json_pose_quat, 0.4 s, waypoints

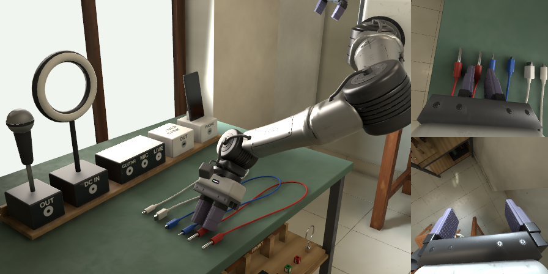R 352 -448 359, 32 30 -90, 85 -51 13, 94. L 242 680 25, 12 63 -77, 98 -18 0, 23. Base. Camera -155 1317 529, 49 -79 -38, -85 -53 0
{"right": {"position": [0.352, -0.448, 0.359], "rotation": [0.051, -0.839, -0.495, -0.221], "gripper": 0.094}, "left": {"position": [0.242, 0.680, 0.025], "rotation": [0.216, -0.724, -0.601, -0.259], "gripper": 0.023}, "base": [0.000, 0.000, 0.000]}

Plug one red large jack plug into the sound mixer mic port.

{"right": {"position": [0.351, -0.448, 0.359]}, "left": {"position": [0.243, 0.680, 0.019], "rotation": [0.216, -0.725, -0.601, -0.259], "gripper": 0.000}}
